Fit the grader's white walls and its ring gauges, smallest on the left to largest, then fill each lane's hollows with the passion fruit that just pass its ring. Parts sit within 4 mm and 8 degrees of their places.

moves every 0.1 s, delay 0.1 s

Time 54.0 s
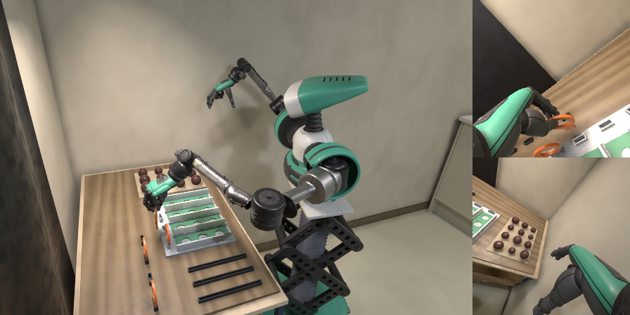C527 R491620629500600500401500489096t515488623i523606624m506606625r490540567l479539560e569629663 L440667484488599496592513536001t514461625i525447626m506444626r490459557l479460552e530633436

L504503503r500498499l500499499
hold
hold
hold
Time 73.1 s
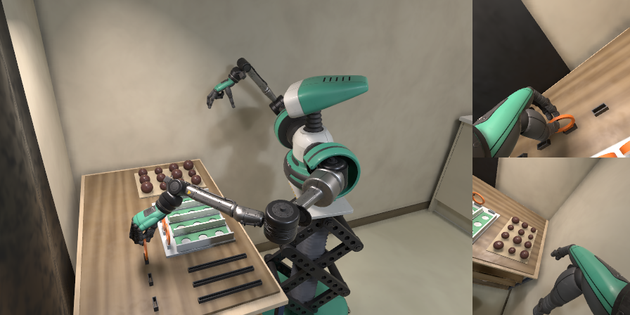C527 R491620629500600500401500489096t515488623i523606624m506606625r490540567l479539560e569629663 L434678453489599496593511536005t515466625i525447626m506444625r490460566l479461560e539637426

Lt500499499i499501499m500502500
Lt500491498i499505499m500501499r500499499l500500499
Lt501485496i499508498m499503497r500500497l500500497
Lt502482494i498510496m499506496l501500497
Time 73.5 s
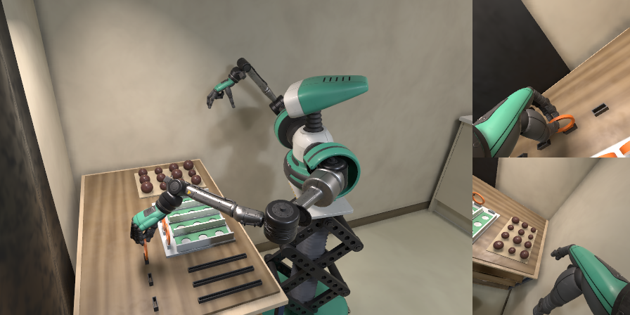C527 R491620629500600500401500489096t515488623i523606624m506606625r490540567l479539560e569629663 L434678453489599496593511536002t515465624i524448626m506447625r490460566l479461559e539637426

Lr500500497
L500498500i497510496m500507497r500500497l501499498e501496499
L501491500t501484495r500500497l500500498e500493499
L501482500i497511496r500500497l500500498
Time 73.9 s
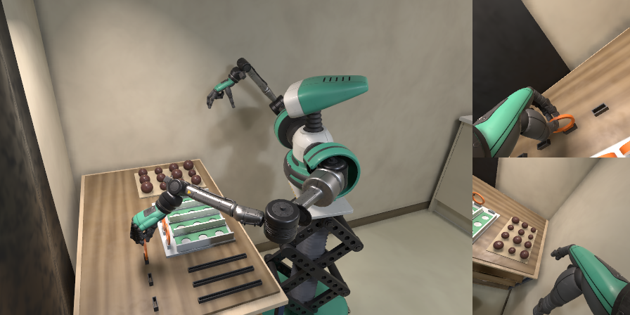C527 R491620629500600500401500489096t515488623i523606624m506606625r490540567l479539560e569629663 L434678453489599496593511536001t515464624i524448626m506447624r490460562l479461556e539636426

L500474500r500500497l500500498
L500468500
L500460501t502483494i497509496r500499498l500499498
L500454505
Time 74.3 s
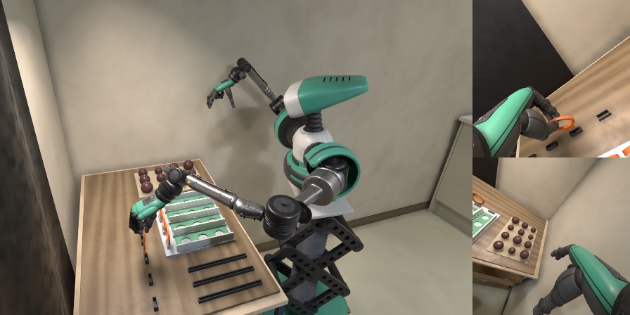C527 R491620629500600500401500489096t515488623i523606624m506606625r490540567l479539560e569629663 L434668453489599496593512536001t514465624i524450625m507447625r491460559l479460554e539632426

L498459520
L497470536t503483494r499499499l500499499e483485517
L496484546e482488520
L495494551e480493524
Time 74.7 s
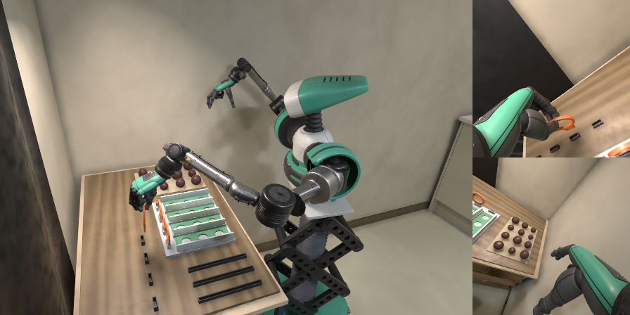C527 R491620629500600500401500489096t515488623i523606624m506606625r490540567l479539560e569629663 L433650464489599497593511536001t514464624i524450625m507447625r490459557l479459552e534626431

L495500553r500499499l500499499e479497527
L495501552e479497530
L495500552e480497532
L495499553e482496534
